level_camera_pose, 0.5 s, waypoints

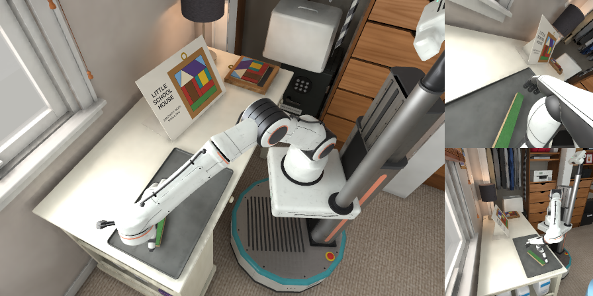R -196 938 418, 6 100 -1, 6 0 100, 136, tips 21 -42 160, 30 172 159, 6 173 161, -18 174 155, -41 170 128. Base. Camera 1760, 2 79 61, 100 -3 0
R451734354506600499506500600136t500500500i500500500m500500500r500500500l500500500 B500500500

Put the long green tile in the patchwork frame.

R450737355505600500507499600136t500500501m500501500
